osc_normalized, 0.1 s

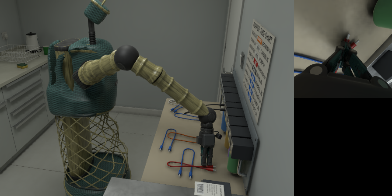R 813 -586 858, 6 -35 -94, 24 -91 35, 0. Base. Camera 689 -1680 1688, -14 90 -41, 99 16 0

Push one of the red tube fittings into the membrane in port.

[0.000, 0.000, 0.008, 0.000, 0.000, 0.000, 1.00, 0.000, 0.000, 0.000]
